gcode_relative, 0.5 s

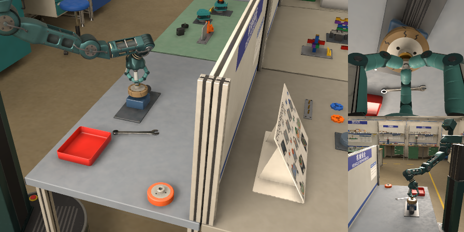R 547 271 130, 5 3 -100, 88 -47 3, 12, tips 0 -15 135, 13 7 136, -13 7 136. Base. Camera 714 -1416 1059, 1 83 -55, 100 0 2

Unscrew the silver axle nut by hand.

G91 G1 X0.4 Y0.6 Z0.7 A0.5 B0.1 C-4.3 S18.4
M100 (thumb) 0.0 -8.4 2.5
M100 (index) 10.0 5.0 6.3
M100 (middle) -8.5 4.3 4.2
